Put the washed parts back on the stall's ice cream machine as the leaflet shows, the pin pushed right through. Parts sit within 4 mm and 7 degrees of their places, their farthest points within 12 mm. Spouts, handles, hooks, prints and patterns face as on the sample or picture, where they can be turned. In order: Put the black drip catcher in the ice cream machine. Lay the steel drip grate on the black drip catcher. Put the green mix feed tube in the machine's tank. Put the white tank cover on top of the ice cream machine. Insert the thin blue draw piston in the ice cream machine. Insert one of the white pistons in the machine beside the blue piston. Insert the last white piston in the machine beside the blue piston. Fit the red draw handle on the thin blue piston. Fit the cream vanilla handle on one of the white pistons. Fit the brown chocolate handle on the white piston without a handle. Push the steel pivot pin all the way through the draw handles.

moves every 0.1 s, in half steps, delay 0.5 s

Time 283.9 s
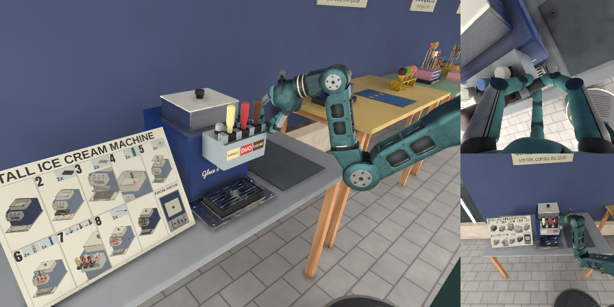C528 R531581453465586536586545476018t500484652i515508652m484509651e594598417

R505460505t500484500i512507501m485509501
R516448520t500482501i516509501m479512500
R529446544498496500500t500485501i515509501m485509501
R536456568498494500500m493504500
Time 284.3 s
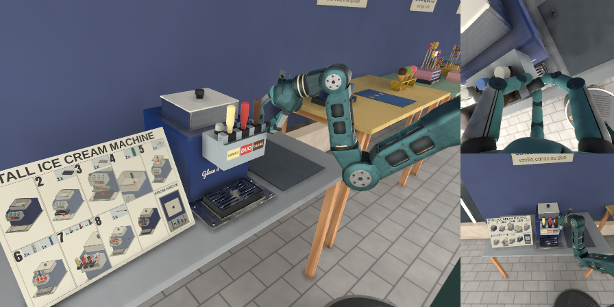C528 R531580453465587536586545476023t500481652i516509651m482510651e594598418

R535474582m500500501
R527490578500496500500m502499500
R519498560
R511500535
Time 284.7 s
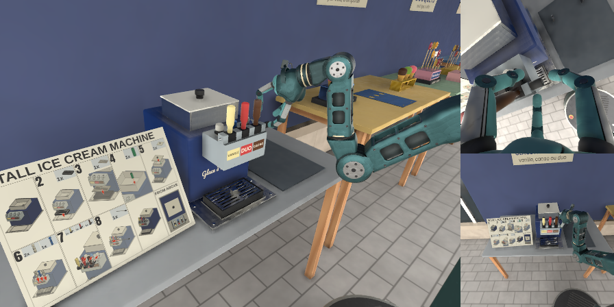C528 R533572456465586536586545477058t500464652i529517652m465520652e590593421

R505500513502500500500
hold
hold
hold
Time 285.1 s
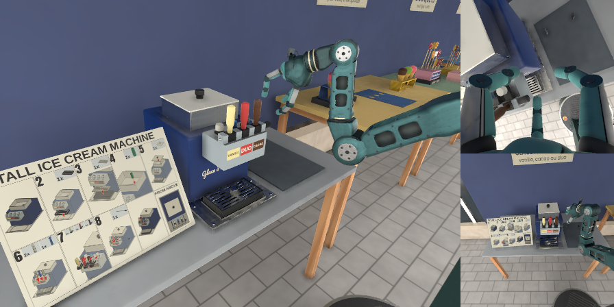C528 R540567471464587534587545479069t500457653i537521653m462522653e592588435

hold
hold
hold
hold
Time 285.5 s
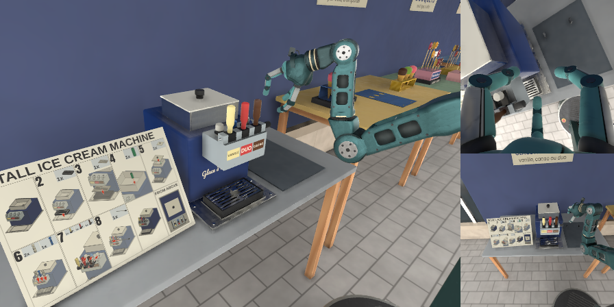C528 R541567474464586535587545480069t500457653i537521653m462522652e594588438

hold
hold
hold
hold
